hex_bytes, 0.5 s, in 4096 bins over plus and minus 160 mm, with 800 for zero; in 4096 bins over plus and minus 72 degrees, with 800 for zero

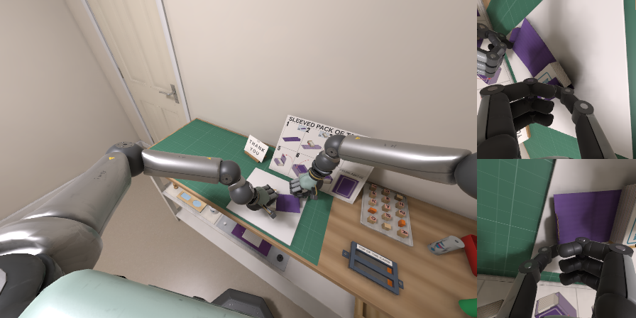R 285 634 405, -14 99 2, -98 -14 16, 0, tips 0 0 145, 23 11 108, 0 12 109, -23 11 108. L 115 614 355, 45 83 32, -68 55 -48, 0, tips 0 -1 145, 23 -11 108, 0 -12 109, -23 -11 108. Base. Camera 667, 0 70 71, 100 0 0

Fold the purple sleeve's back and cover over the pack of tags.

80381B7DC800800800FFE800800800800800800800800800800800800800800800800800800F4380080D7F8800800800800800800800800800800800800
